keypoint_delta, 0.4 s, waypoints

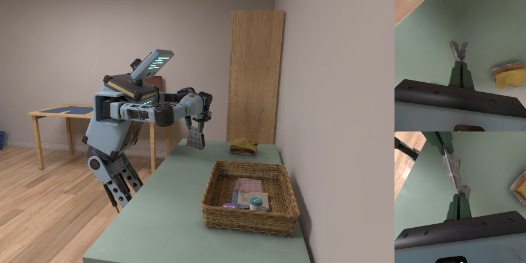R 25 435 1694, -10 98 19, 77 -4 64, 3. L -42 436 1768, 20 97 -17, 78 -5 63, 3. Base. Camera 622, 0 25 97, 100 -1 0

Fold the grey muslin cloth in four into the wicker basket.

R489484491518499516516498504 L512484509497499488500500500 B500500500
